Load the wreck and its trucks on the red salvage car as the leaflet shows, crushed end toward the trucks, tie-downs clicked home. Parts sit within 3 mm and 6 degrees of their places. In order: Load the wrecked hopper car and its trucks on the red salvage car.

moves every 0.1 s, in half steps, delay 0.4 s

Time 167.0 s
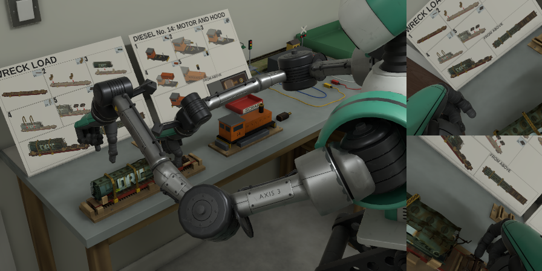C529 R470686539497600495436502577013t517526607i517565608m506545563r490542556l478542551e558634570 L436656509500600500565500424033t515487624i515421625m506457574r490460566l478460559e498641430

R500500500
hold
Rt500503499i501496499 L508498488
Rt499500500i500499500 L520498472502498502500
Rt500499500i500501500 L534496449503494504500
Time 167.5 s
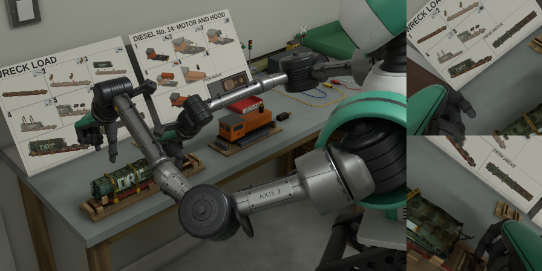C529 R470687539497600493435503576013t517526607i517565608m506545563r490542556l478542551e559635571 L436656509500600500565500424033t515487624i515421625m506457574r490460566l478460559e498641430

Rt500498500i500502500 L547496431505492505500
R502498500t500497500i500503500 L555496419505492505500
Rt500497500i500504500 L557496417505492503500
Rt500497500i499505500 L550494426505492503500
Rm500499505r500500503l501498502 L539496444504494501500
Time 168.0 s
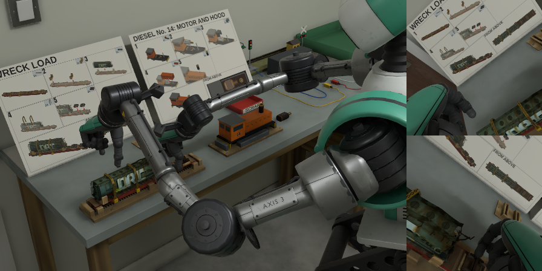C529 R470687539497600493435503576014t517526607i517566608m506545563r490542556l478542551e559635571 L440656502498600501567503426033t515487624i515421625m506457574r490460566l478460559e500644423

R500486500t499500499m500499506r500499504l500499503 L524498465
R502464500m500500506r500498507l501498505
R505438493m500500506r500500504l500499503e495472507
R513418483m500499505r500500504l501498503e493464507
R522406474r500500502l501499503e491462506 L502498500
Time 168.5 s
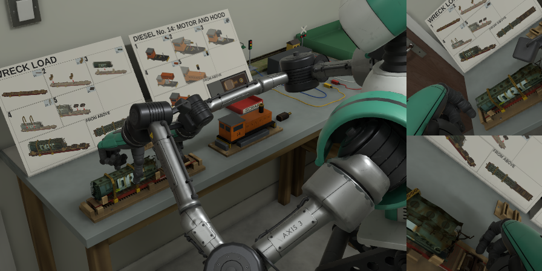C529 R470687539497600494435503576021t517521607i517571608m506544566r490542558l478541552e559635571 L453655485493600506572509431033t515487624i515421625m506457574r490460566l478460559e508649401

R525402471m500500502r500500502e490464504
R522412474r500500502e490466500
R517432479l500500501
R512458486r500499501
hold
